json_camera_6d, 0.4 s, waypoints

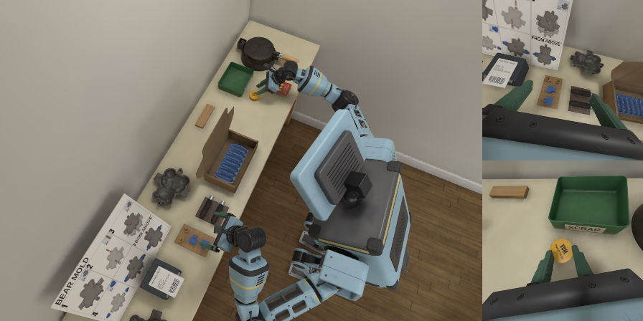R 92 -367 1645, -65 26 71, 7 -91 41, 35. L -110 251 1161, -69 1 72, 41 -82 40, 110. Base. Camera 1399, 4 -42 -91
{"right": {"position": [0.092, -0.367, 1.645], "rotation": [-0.752, -0.319, -0.577, 0.073, -0.910, 0.408], "gripper": 0.035}, "left": {"position": [-0.110, 0.251, 1.161], "rotation": [-0.594, -0.570, -0.567, 0.408, -0.822, 0.398], "gripper": 0.110}, "base": [0.000, 0.000, 0.000]}

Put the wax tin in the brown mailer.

{"right": {"position": [0.099, -0.367, 1.626], "rotation": [-0.752, -0.320, -0.576, 0.073, -0.909, 0.410], "gripper": 0.090}, "left": {"position": [-0.111, 0.251, 1.162], "rotation": [-0.595, -0.570, -0.567, 0.408, -0.822, 0.398], "gripper": 0.110}, "base": [0.000, 0.000, 0.000]}
